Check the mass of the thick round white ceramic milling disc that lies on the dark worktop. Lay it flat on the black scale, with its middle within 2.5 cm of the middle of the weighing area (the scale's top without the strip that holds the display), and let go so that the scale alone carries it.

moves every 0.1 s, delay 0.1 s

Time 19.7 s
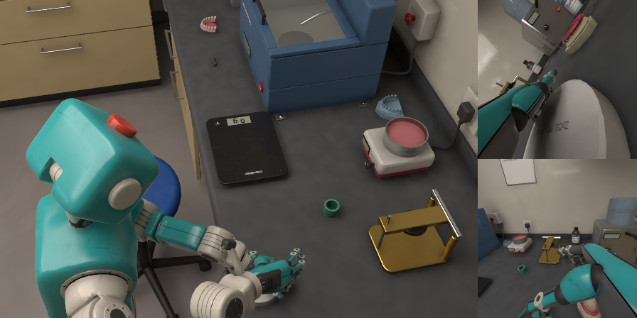C550 R517696368507554584600494495064t510492581i514569582m503570583r492570580l481569568e489720307 L518763387533594492409534524000t542437553i515445570m504444573r491448570l479455560e445747421

L483499503i500503499
L489499502
L497496501
L503491500
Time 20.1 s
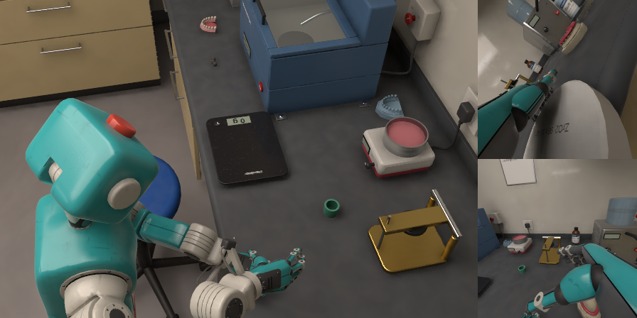C550 R517696368507554584600494495064t510492581i514569582m503570583r492570580l481569568e489720307 L511763388533594492409534524000t542437553i516446569m504444573r491448570l479455560e438748423

L499484500499500498500
L491481502499499494500i500499500
L483484503498498489500i500499501
L478489504497498484500
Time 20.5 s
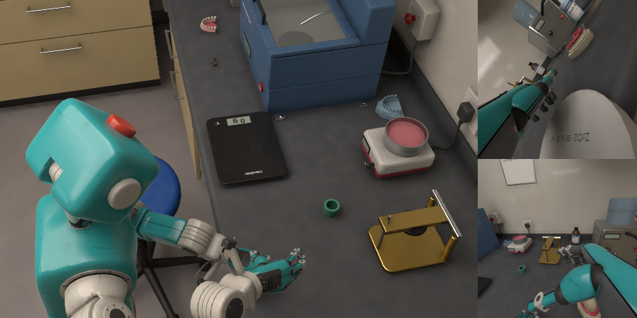C550 R517696369507554584600494495064t510492581i514569582m503570583r492570580l481569568e489720307 L511758388535593491410536523000t542437553i515448569m504444573r491448570l479455560e438748423

L475493505497498481500
L475495505497498480500
L475497505496497481500
L476498505496497481500
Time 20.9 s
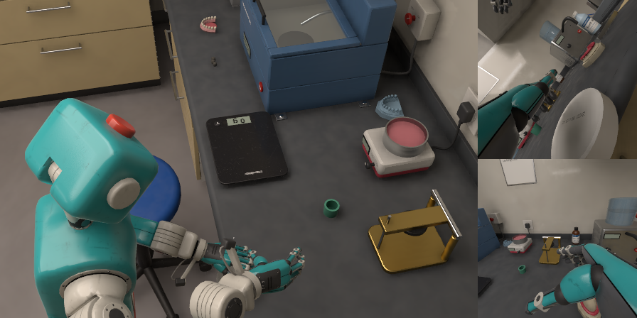C550 R516696369507554584600494495064t510492581i514569582m503570583r492570580l481569568e489720307 L501753390559580489422560518000t542437553i515447570m504444573r491448570l479455560e421746423

L477501504497498480500
L478503504497498480500
L480506504497498481500
L483508503497498481500
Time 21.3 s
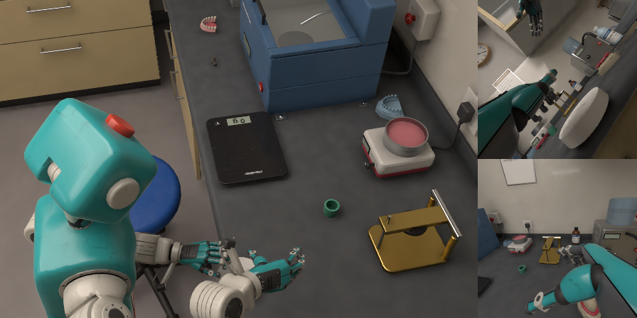C550 R517696369507554584600494495064t510492581i514569582m503570583r492570580l481569568e489720307 L492753392579559487442580511000t542437553i515447570m504444573r491448570l479455560e403740409

L486509502497498480500e502498476
L488510502496498481500e508504491
L492510503497498483500e511508500
L495509502498498487500e511509503
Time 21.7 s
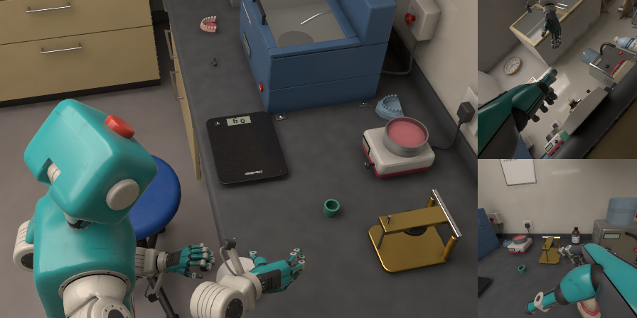C550 R517696368507554584600494495064t510492581i514569582m503570583r492570580l481569568e489720307 L487756393592538488463592507000t542437553i515447570m504444573r491448570l479455560e402738398

L497506501498499491500e509507504
L499504500499499495500e506505505
Le504503503
hold
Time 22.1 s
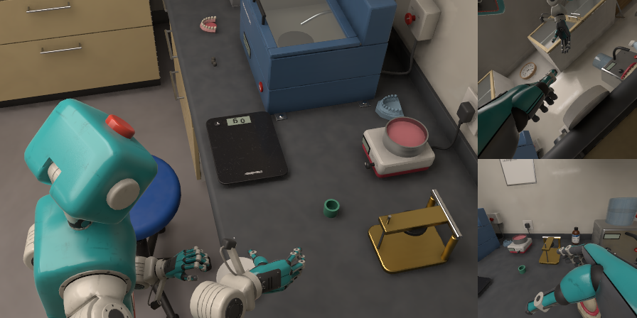C550 R517696368507554584600494495064t510492581i514569582m503570583r492570580l481569568e489720307 L486759394597521489479598503000t542437553i515447570m504444573r491448570l479455560e406741400

hold
Lt502501501i500499501
Lt508514509i499496507m500498502r500500501l500499500
Lt504534522i499490512m499495506r500495506l500496504
Lt486553528i499488511m499491508r501489509l501488509
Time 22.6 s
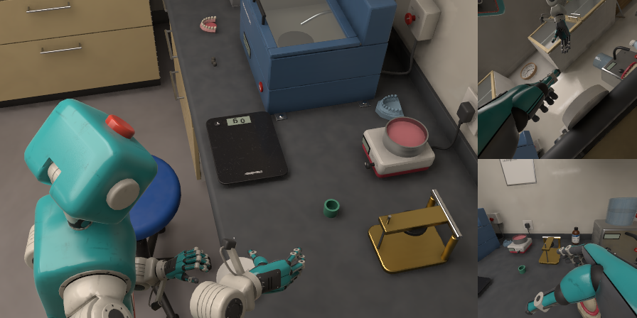C550 R517696368507554584600494495064t510492581i514569582m503570583r492570580l481569568e489720307 L486759394597521490479598503000t547443557i515444574m504443574r491448570l479455560e406741400

Lt463558521i499490506m499488507r501486509l502480508
Lr501489505l502479501
Lt475524500i500497500l502489499
Lr500496500
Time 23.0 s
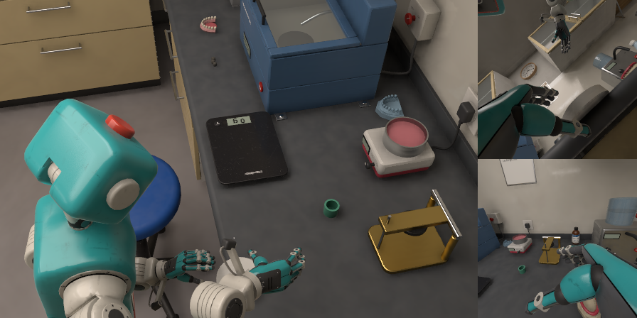C550 R517696368507554584600494495064t510492581i514569582m503570583r492570580l481569568e489720307 L486759394597521490479598503057t521498584i514432583m503432582r492433580l481434569e406741400

Lt496504499
L502500500t498488500i500512500m500513500r500512500l501509504
L509500499499501499500t499488501i500512501r500512500e508505505
L513500499t500488500i500512500m500512500r500512500e511507508
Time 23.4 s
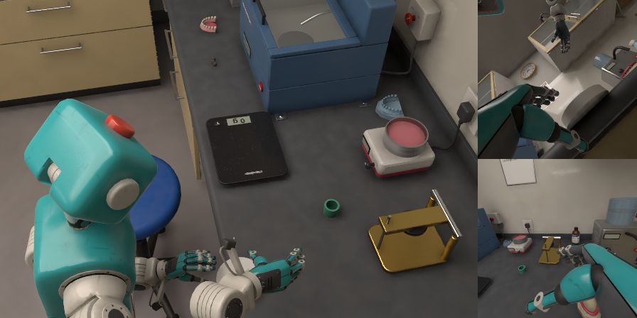C550 R517696368507554584600494495064t510492581i514569582m503570583r492570580l481569568e489720307 L487759393597521489479598503056t510503582i514437583m503436583r492436581l482436570e406741400

L513500499500500500500t500494499i500508499r500506500l500509501e511507507
L511499499t500497498i500504499m500505500r500505500e509505504
L509499499i500505500m500505500r500505500e508505503
L506500500t500495500m500505500r500505500l500503500e506504503
